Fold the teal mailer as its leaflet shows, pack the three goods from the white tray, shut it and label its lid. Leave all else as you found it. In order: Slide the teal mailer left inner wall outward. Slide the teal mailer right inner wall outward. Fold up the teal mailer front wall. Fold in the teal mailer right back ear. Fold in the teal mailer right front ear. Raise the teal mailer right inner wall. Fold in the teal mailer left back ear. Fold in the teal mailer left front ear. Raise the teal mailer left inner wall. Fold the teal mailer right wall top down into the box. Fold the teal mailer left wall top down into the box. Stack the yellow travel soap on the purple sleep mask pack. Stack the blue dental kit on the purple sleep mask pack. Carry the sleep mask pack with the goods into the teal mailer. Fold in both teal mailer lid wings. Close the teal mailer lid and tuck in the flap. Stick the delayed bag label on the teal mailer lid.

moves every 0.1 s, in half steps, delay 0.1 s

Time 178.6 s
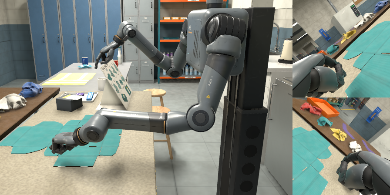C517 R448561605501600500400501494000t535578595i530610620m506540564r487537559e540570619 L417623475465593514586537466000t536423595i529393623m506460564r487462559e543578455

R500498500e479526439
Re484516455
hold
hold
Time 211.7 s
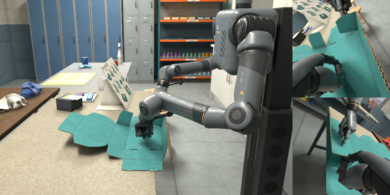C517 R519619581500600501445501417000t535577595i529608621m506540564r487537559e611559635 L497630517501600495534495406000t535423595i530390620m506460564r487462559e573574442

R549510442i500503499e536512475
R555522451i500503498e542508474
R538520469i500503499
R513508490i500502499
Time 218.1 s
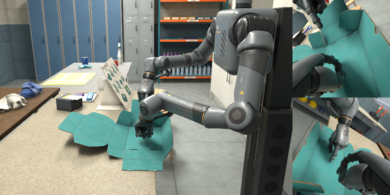C517 R499608566501600503459503409000t535577595i529610621m506540564r487537559e580554641 L497630517501600495534495406000t535423595i530390620m506460564r487462559e573574442

R478582463506498499500
R482574471504498498500
R488562483503498500500
R493552490 Li499508503
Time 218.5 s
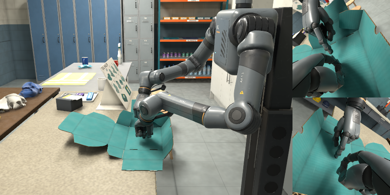C517 R495626559504600508461509408000t535577595i529610621m506540564r487537559e571563630 L497630517501600495534495406000t535423595i530390620m506460564r487462559e573574442

R496544495
R497540500500500500500 L504512495
R500532503 L502486484
R500530503 L497452468495500496500
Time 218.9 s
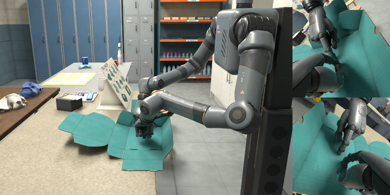C517 R494631558502600505461505408000t535577595i530611620m506540564r487537559e571564628 L499629516502600493534493406000t535423595i529395622m506460564r487462559e573573441

L485438446503500500500i500501500
L483448430509500502500i501495498
L479468414512500504500i501493498
R503524502 L475484404515498504500e528474456
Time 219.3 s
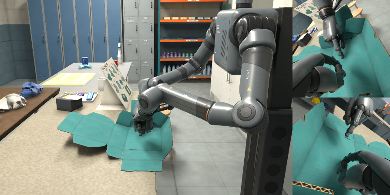C517 R494632558501600503461503408000t535577595i530613619m506540564r487537559e572564628 L495617502500600499535499406000t535423594i529392621m506460564r487462559e576568431

Ri500496502 L467496400516498499500e519476464
Ri499495502 L459504399515498496500
Ri499494502 L449512404515498494500
L443516409513498490500
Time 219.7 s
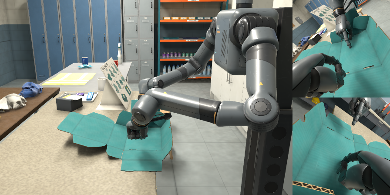C517 R494632558501600503461503408000t535577595i530612620m506540564r487537559e572564628 L488617480501599511536510407000t535423594i530390621m506460564r487462559e577563425

Ri499494502 L439520409510496487500
Ri499494503 L439520411510496487500
R504524505 L459514444507498490500
Ri499493503 L481508478
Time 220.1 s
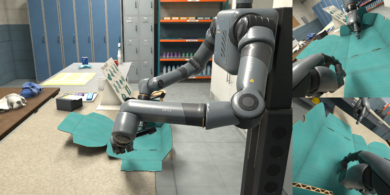C517 R494632558501600503461503408000t535577595i530612620m506540564r487537559e572564628 L477620464508598518539514409000t535423594i530390621m506460564r487462559e567561425

hold
hold
Ri499492503
hold
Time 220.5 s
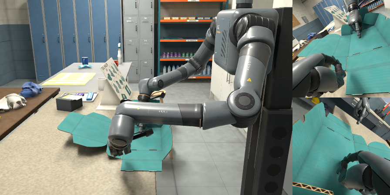C517 R494632558501600503461503408000t535577595i530612620m506540564r487537559e572564628 L477621463509598518539513409000t535423594i530390621m506460564r487462559e565560426

hold
Ri499491503 L494504501
L493506500
hold
Ri499490503
L497502500
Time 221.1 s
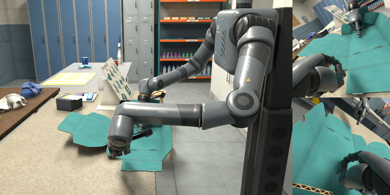C517 R494632557501600503461503408000t535577595i530611620m506540564r487537559e572564628 L476621463509598518539513409000t535423594i530390621m506460564r487462559e564560426

L492506501
Ri499490503 L458526499499500494500
L424546501500500487500
Ri499489504 L418548516500500487500
L433542532499500492500
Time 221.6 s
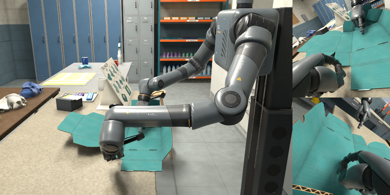C517 R494631557501600503461503408000t535577595i530611620m506540564r487537559e572564628 L466627464515597519540511409000t535423594i530390621m506460564r487462559e547558437

L464526548498500493500
L495510554
R504524505i499488504 L523488542499500502500
L548468523501500508500
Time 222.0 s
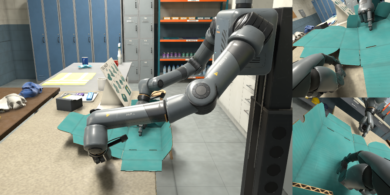C517 R494632557501600503461503408000t535577595i530611620m506540564r487537559e572564628 L461631474519597518540509409000t535423594i529391621m506460564r487462559e543559442

L565468517501500518500i500499499
L572476514500498527500
L569480512500492530500
R506526509i499490503 L567488518500484527500i500499500
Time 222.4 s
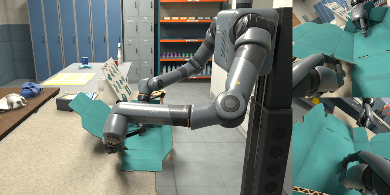C517 R494631557501600503461503408000t535577595i529610621m506540564r487537559e571564628 L474624477502598518541516410000t535423594i529390621m506460564r487462559e569565430

L557490528500476517500
L545490539500468507500
L525490549500464500500
L507488553501464498500
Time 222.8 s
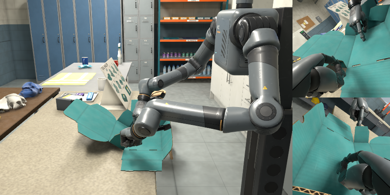C517 R494631557501600503461503408000t535577595i530610621m506540564r487537559e571564628 L485621484488598516557520420000t535423594i530390621m506460564r487462559e588569431

R504526508i499489503 L493492555500462500500
L486498555500462500500i500499499
L482506557500462500500
R504526508 L479518554498462499500
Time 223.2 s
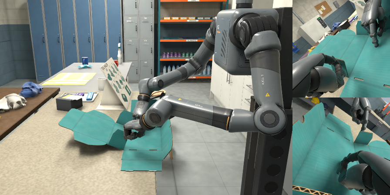C517 R494631557501600503461503408000t535577595i530610620m506540564r487537559e572564628 L484619496484598513577521440000t535423594i529391621m506460564r487462559e594578447

L472534557498464499500e501528601
L465546556498470499500e484518578
L473536540499482502500e482508544
hold
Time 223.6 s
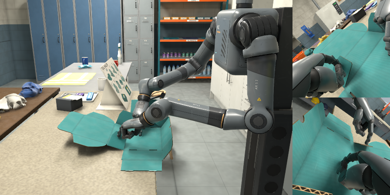C517 R494631557501600503461503408000t535577595i530611620m506540564r487537559e572564628 L479625508481598509589521460000t535423594i530390620m506460564r487462559e592582464

Ri499488504 L503490480498508499500
L511466453498520499500i500500501
L510460440500528497500i500501501
Ri499487504 L506466439500530497500
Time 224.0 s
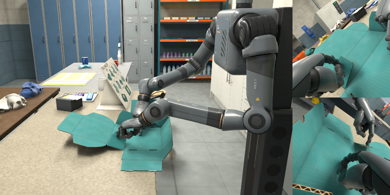C517 R494632557501600503461503408000t535577595i530611620m506540564r487537559e572564628 L480622504481598509587521455000t535423594i530389620m506460564r487462559e592581456

L501468443498532496500
R504526508 L499470444495532494500
L505470444493530490500
L514470445493528490500
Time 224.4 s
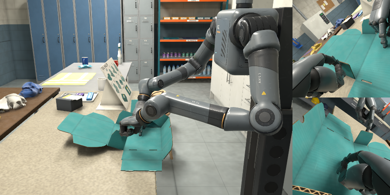C517 R494631557501600503461503408000t535577595i530610621m506540564r487537559e571564628 L482614489487599510573517434000t535423594i529390621m506460564r487462559e585568430

L524474445493526490500
L535480446490524490500
L548490446492522491500
L558498446493520492500
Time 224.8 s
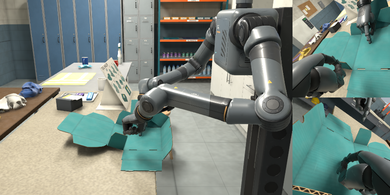C517 R494631557501600503461503408000t535577595i530610621m506540564r487537559e571564628 L489608477495600505560507420000t535423594i529390621m506460564r487462559e587557418

L567504445493518492500e548460469
L568506446492516494500
L545506464494512495500
L512504487
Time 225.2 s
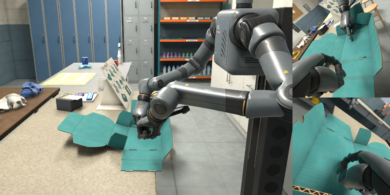C517 R494631557501600503461503408000t535577595i530610621m506540564r487537559e571564628 L504608465499600500549501413000t535423594i529390621m506460564r487462559e597549412

hold
hold
L528520496
L564538491
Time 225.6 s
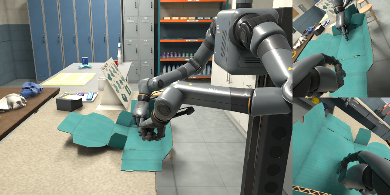C517 R494631557501600502461503408000t535577595i530610621m506540564r487537559e572564628 L505609465500600500548500412000t535423594i529390621m506460564r487462559e599548412

L580544487500502500500
L576544489
L573546493501502498500
L567546501501502498500
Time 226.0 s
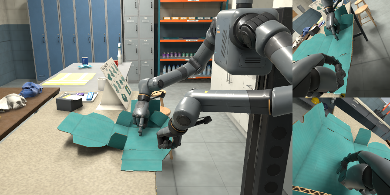C517 R494631557501600503461503408000t535577595i530610621m506540564r487537559e571564628 L523618462499600500547500412000t535423594i529390621m506460564r487462559e614544413

L551542519
L532534537
L501512551e502532521
L469492554
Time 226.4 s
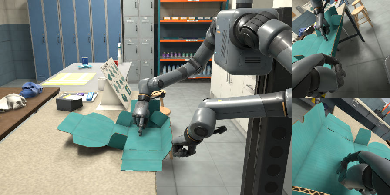C517 R494631557501600503461503408000t535577595i530610621m506540564r487537559e571564628 L534626467500600500546500411000t535423594i529390621m506460564r487462559e619547417

L440478540
L423472522
L417474520
L423478529i500499499
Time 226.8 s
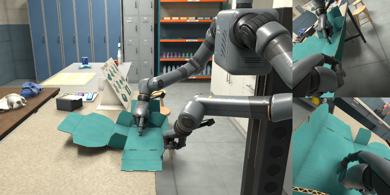C517 R494631557501600503461503408000t535577595i530610621m506540564r487537559e571564628 L523622475500600500546500411000t535423594i529391621m506460564r487462559e610553418

L445482549
L475484566i500497499
L510490573e498530529
L538498569i500496499e524524531
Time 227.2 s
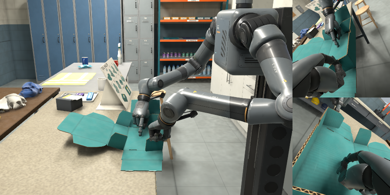C517 R494631557501600503461503408000t535577595i530610621m506540564r487537559e572564628 L512617487500600500546500411000t535423594i529392621m506460564r487462559e599562423

L557514558
L561526546i500497498
L538520526i500498499
L506504505
